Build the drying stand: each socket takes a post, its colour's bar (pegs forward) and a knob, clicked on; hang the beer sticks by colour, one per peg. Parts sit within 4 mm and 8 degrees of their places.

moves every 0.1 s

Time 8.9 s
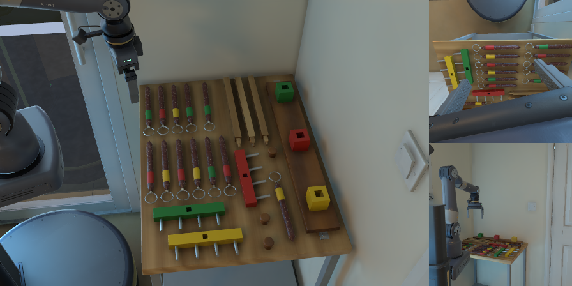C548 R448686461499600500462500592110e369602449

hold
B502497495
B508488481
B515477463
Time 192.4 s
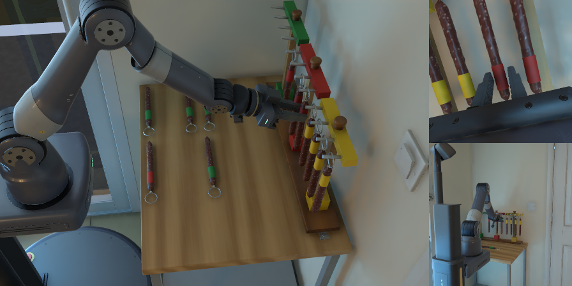C548 R558708461593534510489501599029e449624440

hold
hold
hold
hold
R499499499
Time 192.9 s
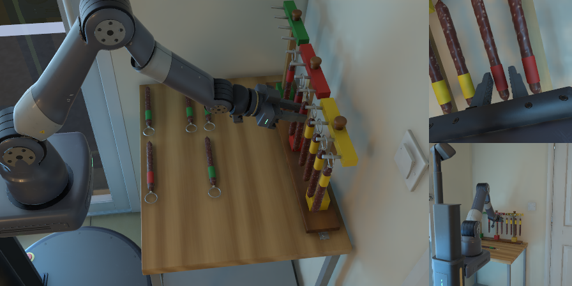C548 R558708461593534510489501599029e449624440

R491498498501501501500
R478495496503503503500
R469497495505505506500
R467503494507508509500
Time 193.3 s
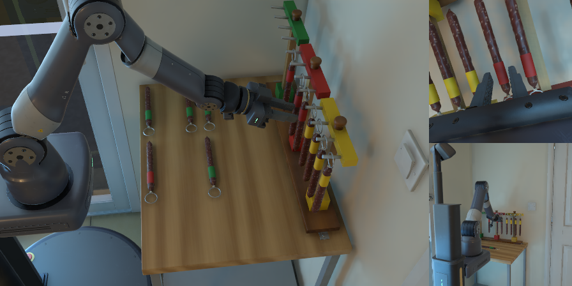C548 R550707459592538508493496600029e444620440

R468508494509510511500
R469510494509511512500
R469512494509511512500
R470513495509511512500
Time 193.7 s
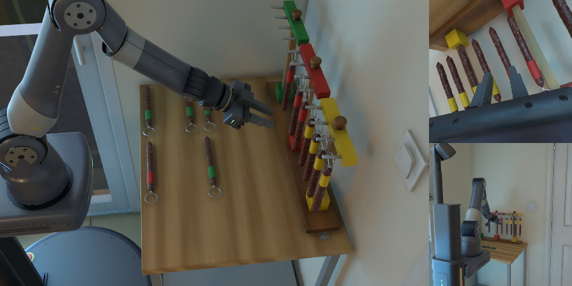C548 R536712457585553500511483598029e436615440

R469514494510511512500
R469514495510510512500
R470514495509510512500
R469514495509511512500
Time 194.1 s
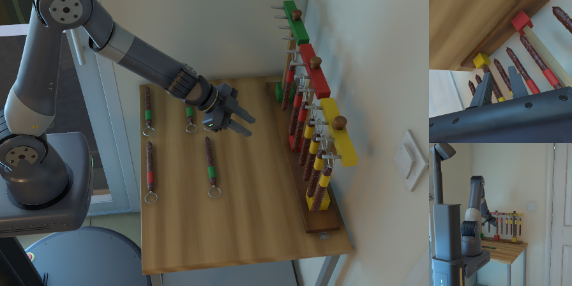C548 R523718455573568496530473591029e431612440

R469514495510511512500
R468515495510511513500
R470514495509511512500
R469514496509511512500
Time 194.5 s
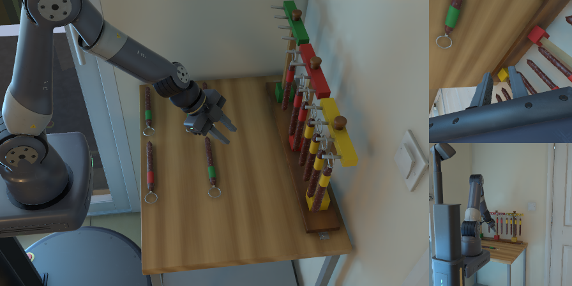C548 R510724454559580495550468581029e426610438

R468514496510511512500
R469513496510511512500
R469514496510511513500
R469514497509511512500
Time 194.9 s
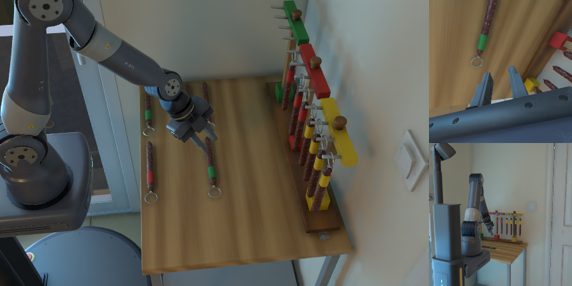C548 R496730452543590500568468566029e424609436

R469513497509510512500
R469513497510510512500
R469513497510511512500
R469513498509511512500
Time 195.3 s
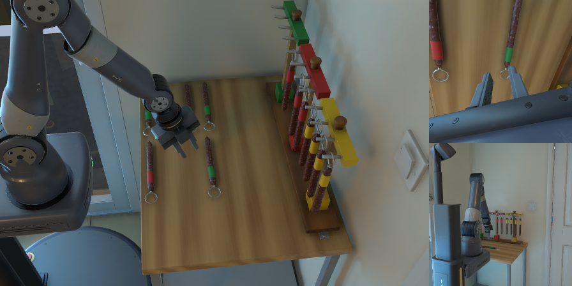C548 R482736451527596507583473550029e423608435

R469512498509511512500
R469512498509511512500
R470513498510511512500
R470513498510510512500
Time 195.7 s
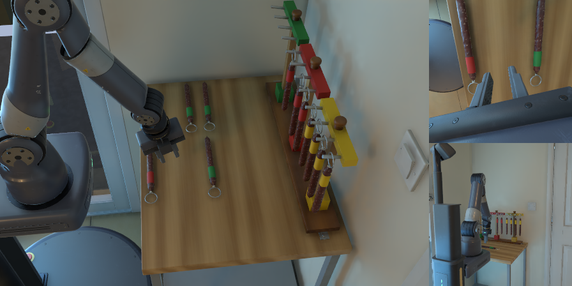C548 R469742451512598518593483531029e425609432

R471514498509510512500
R472515498509511512500
R477517499508509511500
R484519499507507508500
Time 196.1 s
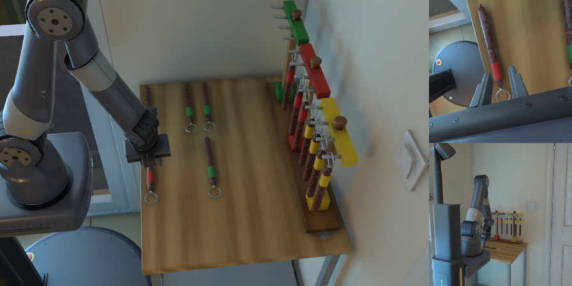C548 R457749451499595530599496516029e433612430

R491516499504505505500
R497507499
hold
hold
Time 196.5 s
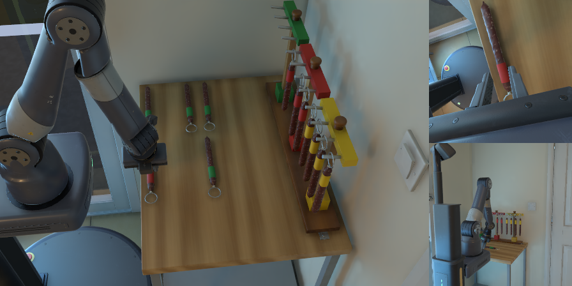C548 R455753450496594534599500511029e439615429

hold
hold
R500500500
hold
R500500500
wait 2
R500511499501500501500
R500521499
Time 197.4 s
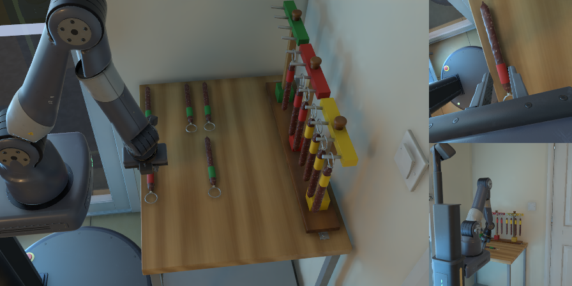C548 R455755451495594534599501511029e441617429

R500522499
R499518499
R499513500
R499510500
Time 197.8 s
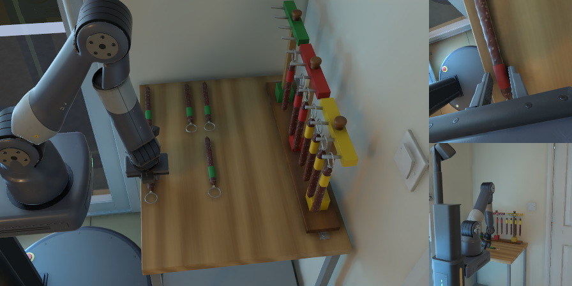C548 R455763451495594535599501511029e450624429

hold
R500501499
hold
R500500500500500500486
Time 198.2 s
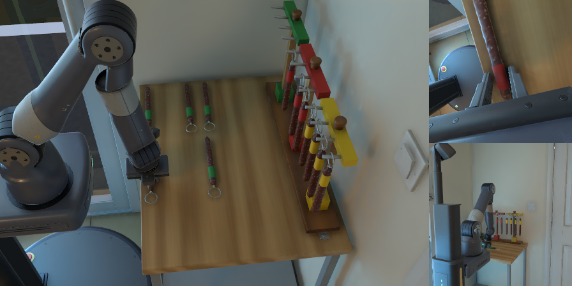C548 R455764450495594535599501511029e452625429

hold
hold
R499499499
hold
hold
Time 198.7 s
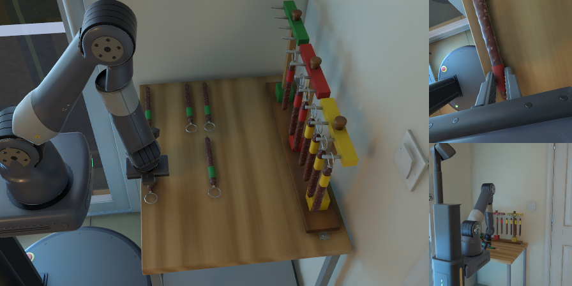C548 R455764450495594535599501511017e452625429

hold
hold
R503487501498498497500
R507474502496495494500
R513473504493492491500
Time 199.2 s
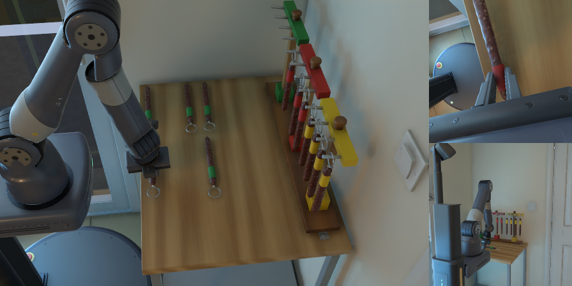C548 R457757451499595530599496516017e445620431

R519478506492490489500
R524480508491490489500
R525481508491490489500
R526482509491489488500
